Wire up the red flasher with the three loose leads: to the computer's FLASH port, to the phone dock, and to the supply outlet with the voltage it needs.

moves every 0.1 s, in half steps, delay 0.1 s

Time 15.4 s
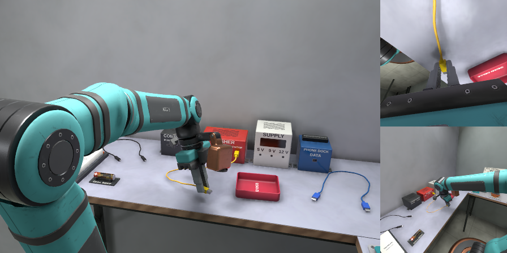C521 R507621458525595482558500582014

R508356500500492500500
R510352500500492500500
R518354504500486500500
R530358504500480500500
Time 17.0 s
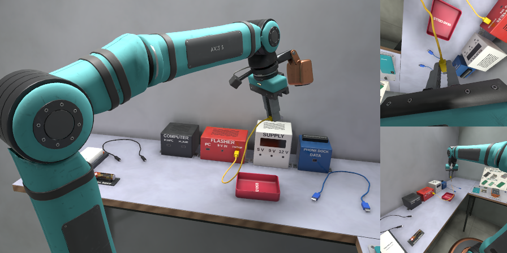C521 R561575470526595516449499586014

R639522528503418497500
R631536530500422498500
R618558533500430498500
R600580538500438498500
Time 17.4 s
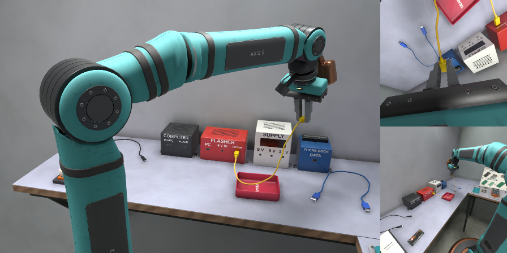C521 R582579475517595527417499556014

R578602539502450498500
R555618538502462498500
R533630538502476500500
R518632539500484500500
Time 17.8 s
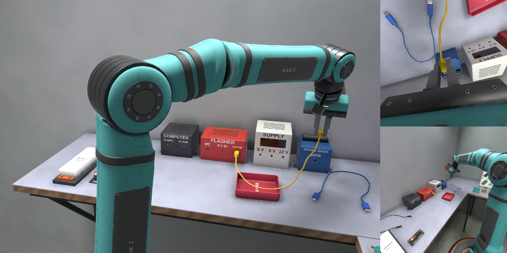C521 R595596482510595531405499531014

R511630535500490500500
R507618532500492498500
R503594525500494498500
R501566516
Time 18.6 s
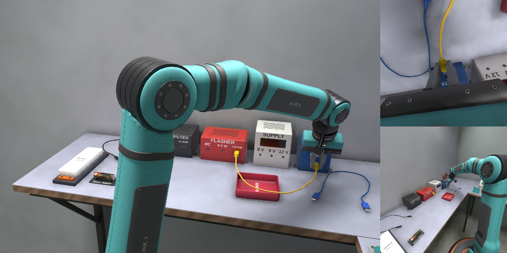C521 R598623489508595532403500524014

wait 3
R496496499
hold
hold
R499494506500500498500
R499494514503498497500
R502494519
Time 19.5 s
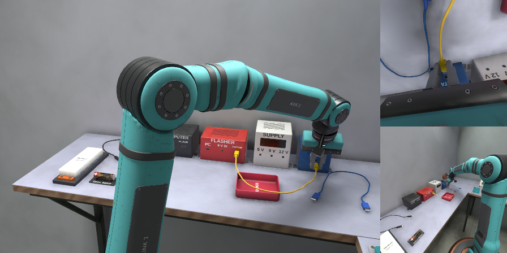C521 R598623490508594532403500523014

R502496519
R502496519
R502498519
R502498521
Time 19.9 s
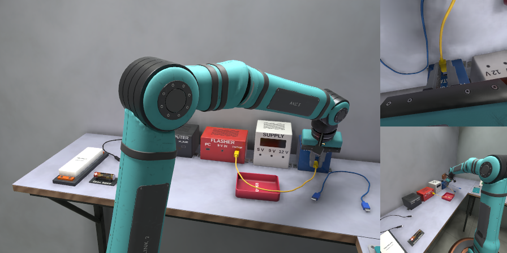C521 R598623493508594533403501523014

R504498521
R505498526
R504496528
R503496523
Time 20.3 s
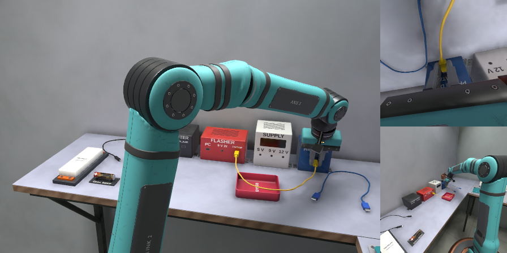C521 R599623496508594532403501523014

R502496521
hold
hold
R499496512
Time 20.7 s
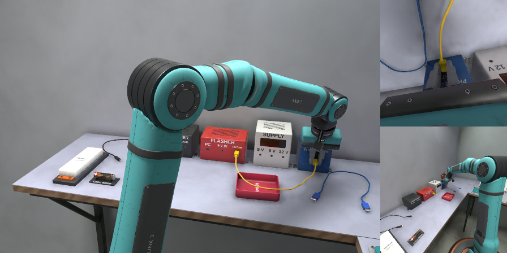C521 R599623496508595530403501523014

R499496506
hold
hold
hold
R497496503
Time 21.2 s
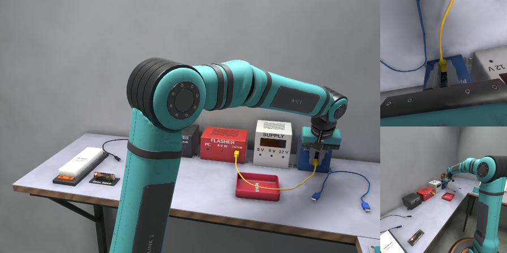C521 R599623496508595531403501523014

R496496501
hold
R496496501504500499522
hold
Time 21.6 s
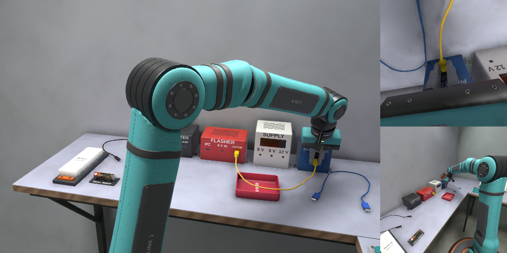C521 R599623496508594532403501523016

hold
hold
hold
hold
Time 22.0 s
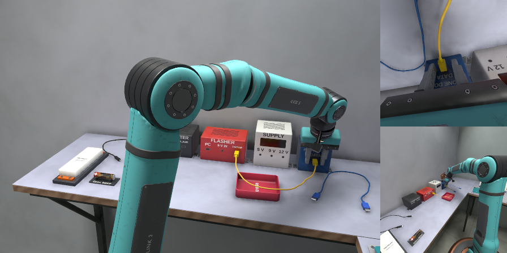C521 R599623497509594533403501523036

hold
R495482493
R495468487500504500500
R493452476500528500500
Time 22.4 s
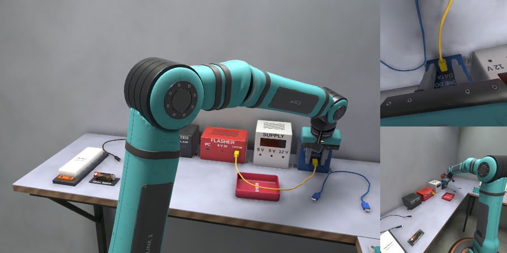C521 R599621496509594533403501523036

R491448467500554500500
R491456465498578500500
R491466465498592500500
R492476470500598500500
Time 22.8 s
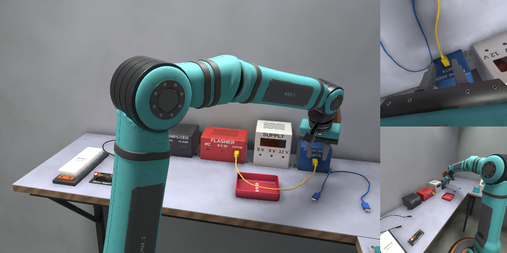C521 R598614491519594527417501555036

R492484472500600500500
R492488472500600498500
R494492472500600500500
R493492474500600500500
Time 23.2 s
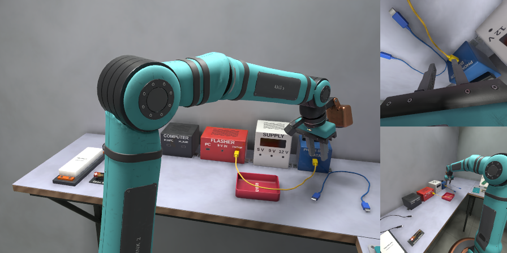C521 R597613486530594514458500591036

R493494474500600500500
R493496474498600500500
R491496474500600500500
R493496474500600500500
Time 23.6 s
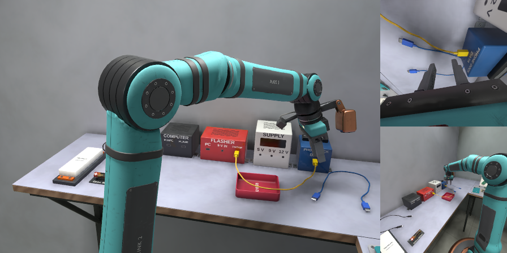C521 R597612482532595496512500599036

R493496474500600500500
R491496474500600500500
R491498476500600500500
R491498474500600500500
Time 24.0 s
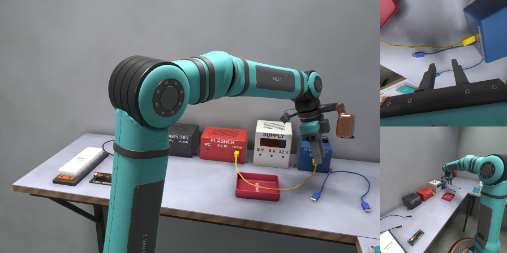C521 R596612478525595480562500579036

R491500474500600500500
R491500474500600500500
R491500474500600500500
R491502474500600500500
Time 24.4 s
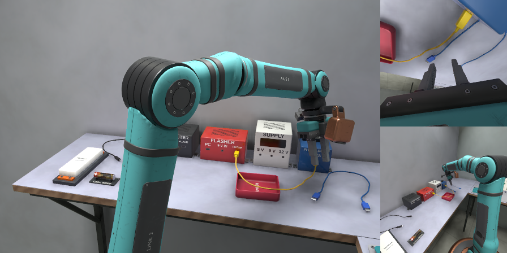C521 R595612474512595470594499534036

R490502471502600500500
R490506471502598500500
R488508469502598500500
R489514467500594500500
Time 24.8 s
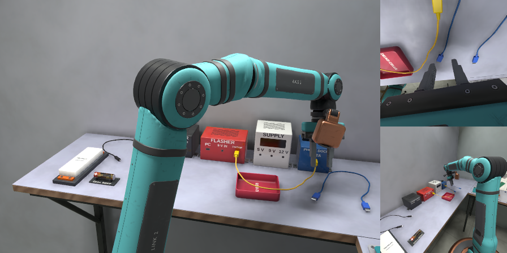C521 R594614470495595470598499480036

R489520467500586500500
R490522469500568502500
R491522476500550500500
R494516482
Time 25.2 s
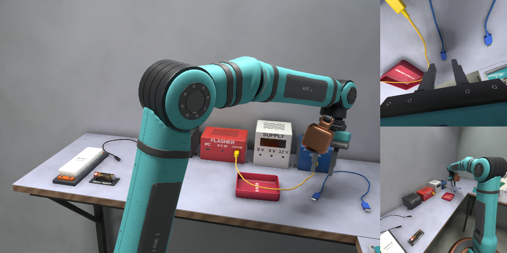C521 R592617465483595474582499442036

R496508491500514500500
hold
hold
hold
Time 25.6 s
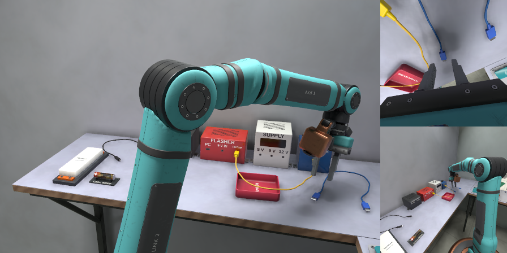C521 R592618464481595475578499437036

hold
R495508497
R491522494
R486542489
R485554484
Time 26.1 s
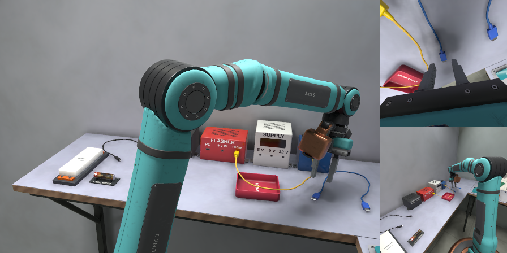C521 R592622463481595475578499438036

R485558484
R486550487502500500500
R488538489
R491524492
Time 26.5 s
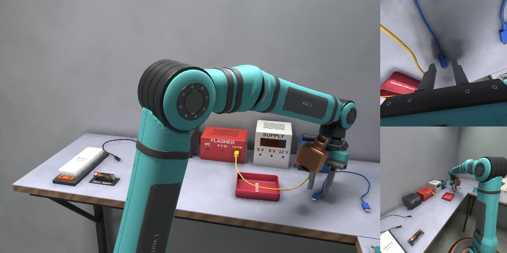C521 R590630461481595476578500438036

R495512495
hold
hold
R496498499500500500464
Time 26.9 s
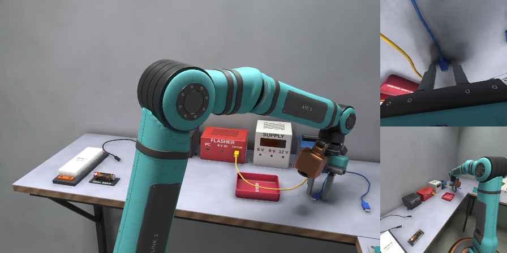C521 R589632461481595476578500438036

hold
hold
hold
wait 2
R497482497500492500500
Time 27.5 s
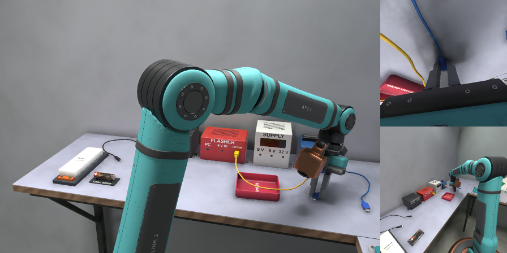C521 R589632461480595476578500438016

R497464495500480500500
R494428491500462500500
R492398488500444498500
R489376485498428498500
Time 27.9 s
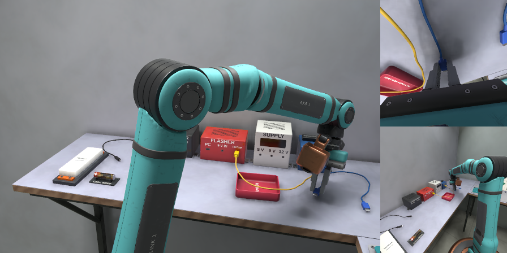C521 R589624460485595473587501451016

R487368485498416498500
R482376488498410500500
R479390491498406500500
R475408495498404500500
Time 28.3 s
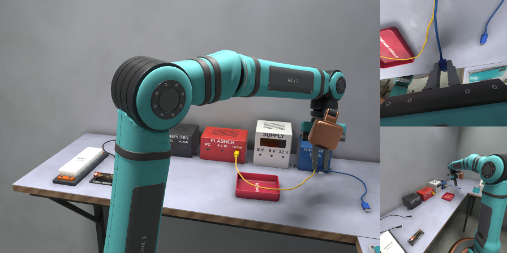C521 R587604458499595469600500497016

R470422498500404500500
R467438499500404500500
R467448503500404500500
R464458505500402498500
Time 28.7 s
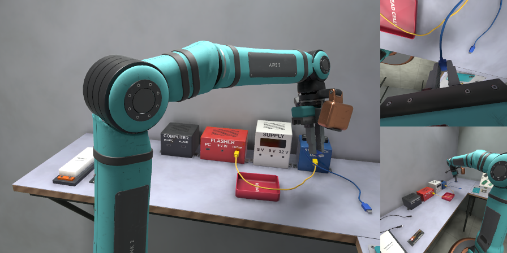C521 R582594458515595473588500548016

R464466507500402498500
R461472508500402498500
R459476510500402498500
R457482511500402498500
